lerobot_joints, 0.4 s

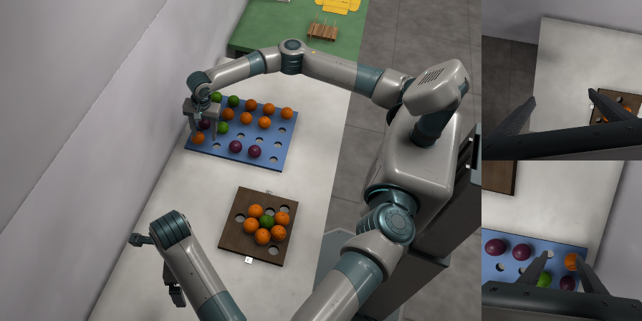R joints 86 13 -89 65 87 -88 -48, 730 -61 898, -1 0 -100, 98 17 -1, 67. L joints 104 75 -86 106 -82 106 -124, 502 504 1073, 0 0 -100, 41 -91 0, 128. Torso joints 685. Camera 244 782 2079, 21 -54 -81, -92 -40 2
{"right_j1.pos": 86.0, "right_j2.pos": 13.4, "right_j3.pos": -89.1, "right_j4.pos": 65.1, "right_j5.pos": 86.7, "right_j6.pos": -88.5, "right_j7.pos": -48.3, "right_grip.pos": 52, "left_j1.pos": 104.4, "left_j2.pos": 75.2, "left_j3.pos": -86.3, "left_j4.pos": 105.8, "left_j5.pos": -81.6, "left_j6.pos": 105.8, "left_j7.pos": -123.8, "left_grip.pos": 100, "t1.pos": 685.4}

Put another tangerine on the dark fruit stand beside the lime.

{"right_j1.pos": 85.1, "right_j2.pos": 11.0, "right_j3.pos": -88.6, "right_j4.pos": 52.4, "right_j5.pos": 85.7, "right_j6.pos": -87.4, "right_j7.pos": -55.6, "right_grip.pos": 52, "left_j1.pos": 104.4, "left_j2.pos": 75.2, "left_j3.pos": -86.3, "left_j4.pos": 105.8, "left_j5.pos": -81.5, "left_j6.pos": 105.8, "left_j7.pos": -123.7, "left_grip.pos": 100, "t1.pos": 685.4}
